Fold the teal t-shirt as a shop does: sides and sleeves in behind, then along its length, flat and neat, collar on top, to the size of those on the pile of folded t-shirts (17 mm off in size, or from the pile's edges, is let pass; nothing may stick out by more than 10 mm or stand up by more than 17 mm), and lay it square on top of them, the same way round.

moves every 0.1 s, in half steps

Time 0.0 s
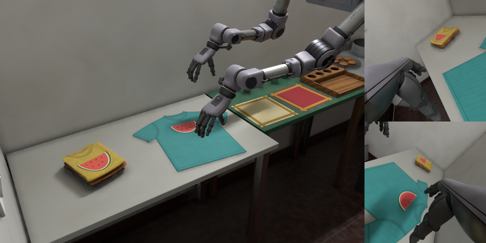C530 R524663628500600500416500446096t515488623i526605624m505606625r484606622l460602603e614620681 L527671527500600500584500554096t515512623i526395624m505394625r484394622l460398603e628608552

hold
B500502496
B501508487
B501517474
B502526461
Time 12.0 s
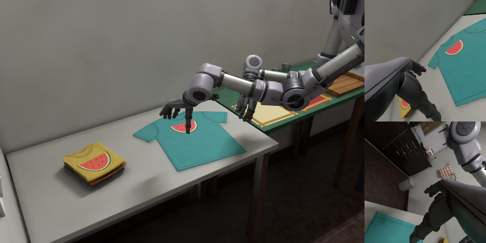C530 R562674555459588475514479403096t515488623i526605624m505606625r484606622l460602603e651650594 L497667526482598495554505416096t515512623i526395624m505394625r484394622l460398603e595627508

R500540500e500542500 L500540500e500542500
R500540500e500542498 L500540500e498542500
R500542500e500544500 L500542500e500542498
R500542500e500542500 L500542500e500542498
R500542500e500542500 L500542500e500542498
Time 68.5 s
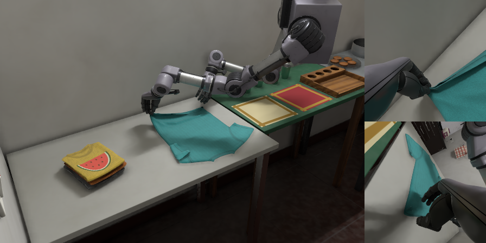C530 R524703649454588496509501400041t514519624i523575626m505574626r487572622l466575610e616682678 L460702612482598496548505412000t513459625i521449626m505451626r489453622l472451609e557655587

R486508497i500502499
R490510497496500500500t501500500i500499499m500501500r500503500
R490508497496500500500
R490510499496500500500
R492510501496502500500
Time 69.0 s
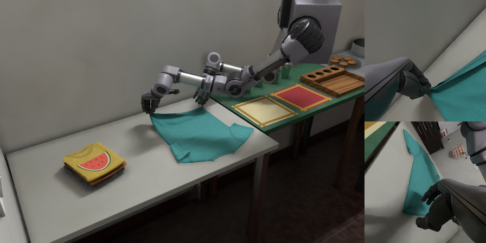C530 R521705648453588493508497400042t515518624i523575625m505575625r487575622l466576610e614681678 L460702612482598496548505412000t513459625i521449626m505451626r489453622l472451609e557655587

R494512500
R496510500496500500500
R498512498
R500514500
R500514500
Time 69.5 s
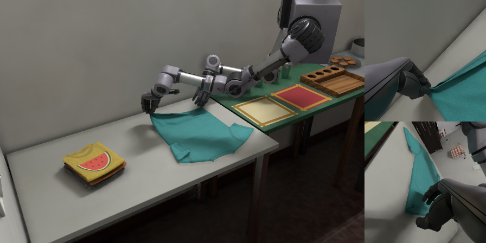C530 R520709648453588492508495400042t515518624i523575625m505575625r487575622l466576610e614681679 L460702612482598496548505412000t513459625i521449626m505451626r489453622l472451609e557655587

R500516500
R500516500
R500514500
R500512500
R500512500
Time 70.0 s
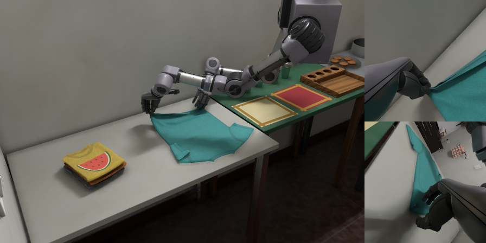C530 R520712648453588492508495400042t515518624i523575625m505575625r487575622l466576610e615682679 L460702612482598496548505412000t513459625i521449626m505451626r489453622l472451609e557655587

R500510500
R502510500
R502508500
R500508500
hold
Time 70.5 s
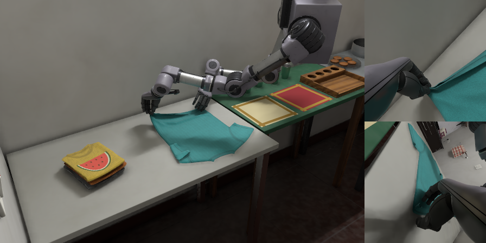C530 R520715648453588492508495400042t515518624i523575625m505575625r487575622l466576610e615682679 L460702612482598496548505412000t513459625i521449626m505451626r489453622l472451609e557655587

hold
hold
Rt500504500i500497500m500496500r500496500l500498500
R500502500t500505500i500495500m500495500r500495500l501496500
Rt500505500m500495500r500495500
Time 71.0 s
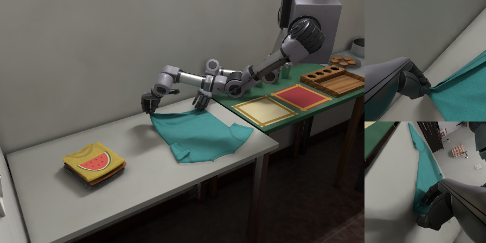C530 R520715648453588492508495400034t515522624i523572625m505571625r487571622l466573610e615682679 L460702612482598496548505412000t513459625i521449626m505451626r489453622l472451609e557655587

Rt500505500i500495500m500495500r500495500l501496500
Rt500504500i500495500m500495500r500495500l501496500
Rt500504500i500495500m500495500r500495500l501496500
Rt500504500i500495500m500495500r500495500l501495500
Rt500504500i500495500m500495500r500495500l501495500
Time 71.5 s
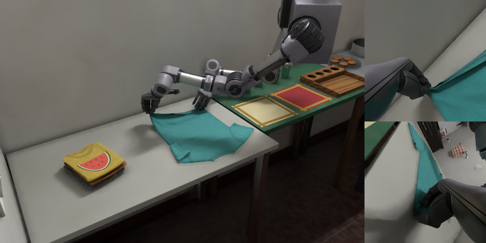C530 R520715648453588492508495400021t515528624i522564625m505564625r488564622l468567610e615682679 L460702612482598496548505412000t513459625i521449626m505451626r489453622l472451609e557655587

Rt500505500i500495500m500495500r500495500l501494500
Rt500504500i500495500m500495500r500495500l501494500
Rt500505500i500495500m500495500r500495500l501494500
Rt500505500i500495500m500494500r500494500l501494500
Rt500505500i499495500m500494500r501494500l501494500
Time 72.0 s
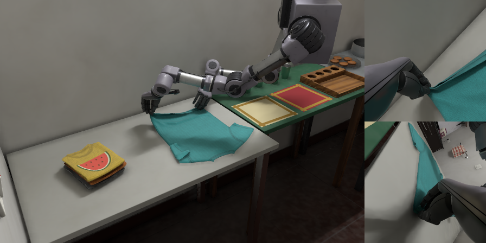C530 R520715648453588492508495400006t515535625i521557626m505556626r488556622l470557610e615682679 L460702612482598496548505412000t513459625i521449626m505451626r489453622l472451609e557655587

Rt500505500i499494500m500494500r501494500l501494500
Rt500505500i499494500m500494500r501494500l501493499
Rt500506499i499494499m500494499r501494500l501494499
Rt500506499i499493498m500495499
Rt500508499
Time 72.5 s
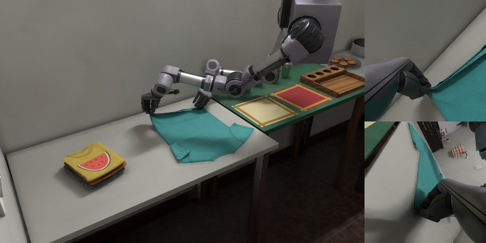C530 R520715648453588492508495400000t515537625i521552626m505549626r489547622l472549609e615682679 L460702612482598496548505412000t513459625i521449626m505451626r489453622l472451609e557655587

Rt502517494i499490496m500495497
Rt504532485i499482492m500491495
Rt507543475i498475487m500487492
Ri498475488
Rt507539477
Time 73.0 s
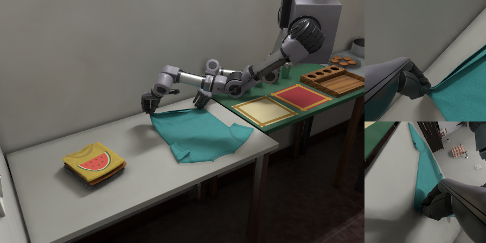C530 R520715648453588492508495400000t513547622i521551626m505546624r489547622l472549609e615682679 L460702612482598496548505412000t513459625i521449626m505451626r489453622l472451609e557655587

Rt507533480
hold
hold
Rm500490495
hold
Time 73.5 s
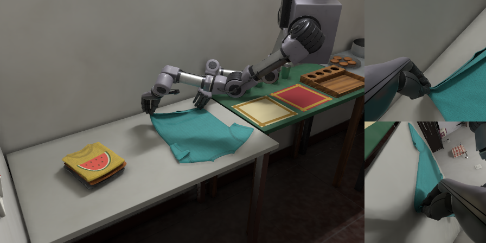C530 R520715648453588492508495400000t513547622i521552626m505546625r489547622l472549609e615682679 L460702612482598496548505412000t513459625i521449626m505451626r489453622l472451609e557655587

hold
Ri498475487m500490494
hold
R502496500
R504490500502500500500
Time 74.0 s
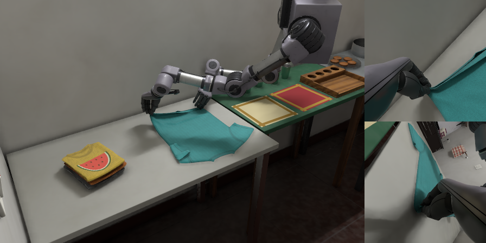C530 R521714648453588492508495400000t513547622i521552626m505546625r489547622l472549609e615682679 L460702612482598496548505412000t513459625i521449626m505451626r489453622l472451609e557655587

R506484500504500500500
R506478500506500500500
R506476502506502500500
R508476501506500500500
R508476501506500500500
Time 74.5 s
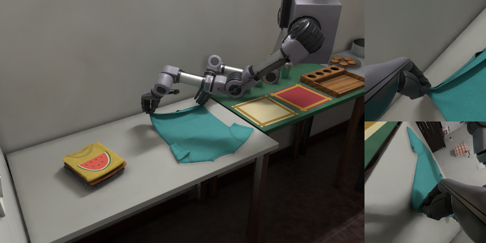C530 R523709648453588496508500400000t513547622i521552626m505547625r489547622l472549609e616682678 L460702612482598496548505412000t513459625i521449626m505451626r489453622l472451609e557655587

R508474499506498500500
R506476500504498500500
R506476500504498502500
R506480500504498502500
R506482498504498500500
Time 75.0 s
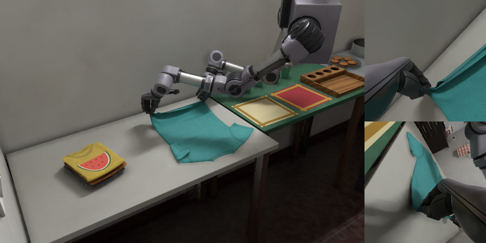C530 R524703648453588499509504401000t513547622i521552626m505547625r489547622l472549609e616682676 L460702612482598496548505412000t513459625i521449626m505451626r489453622l472451609e557655587

R504488498
R500496500502500500500
R500500502
hold
hold
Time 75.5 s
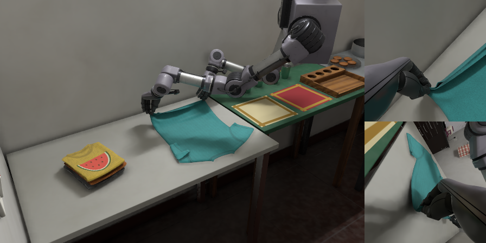C530 R525702648453588500509505401000t513547622i521552626m505547625r489547622l472549609e615682675 L460702612482598496548505412000t513459625i521449626m505451626r489453622l472451609e557655587

hold
hold
hold
R500502502
R502502502498498500500 L498502502498500498500
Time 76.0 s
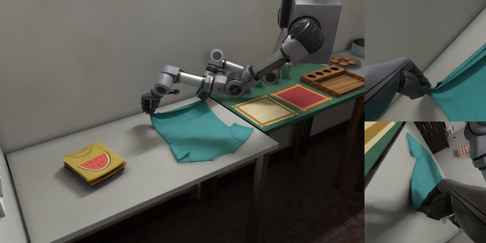C530 R525702648453588500509505401000t513547622i521552626m505547625r489547622l472549609e616682676 L460702612482598496548505412000t513459625i521449626m505451626r489453622l472451609e557655587

R502504504496498500500 L496504504
R502504504496498500500 L494504504496500498500
R502504504496498498500 L496504502
R504504504496498498500 L496502502496500498500
R502504504496500500500 L496504502
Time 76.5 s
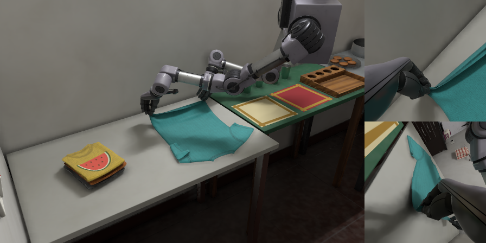C530 R525703649453588496511501401000t513547622i521552626m505547625r489547622l472549609e616682678 L459703613484598492548501412000t513459625i521449626m505451626r489453622l472451609e556652589

R502504504496500500500 L496502502498500498500
hold
L500500500
hold
hold
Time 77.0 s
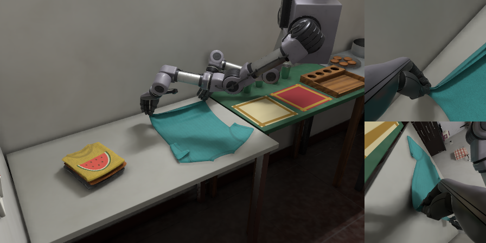C530 R525703649453588494511500401000t513547622i521552626m505547625r489547622l472549609e617682679 L459703613485599492548500412000t513459625i521449626m505451626r489453622l472451609e555651589

hold
hold
R500504502 L498504502
R498510504 L496510506498502502500
R498516504 L497512508
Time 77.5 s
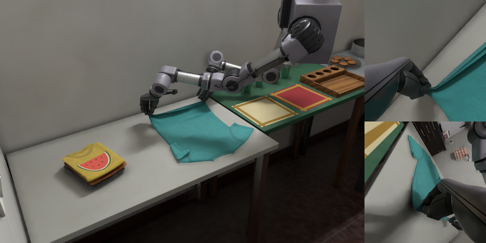C530 R525704650453588495511500401000t513547622i521552626m505547625r489547622l472549609e617682680 L458705614484598491547500412000t513459625i521449626m505451626r489453622l472451609e555651589

R498516504500502500500 L497514510498500502500
R498516504 L497516508
R498518506 L497518510498500502500
R498518506500502500500 L497518508498500504500
R498518506 L497520508498500504500
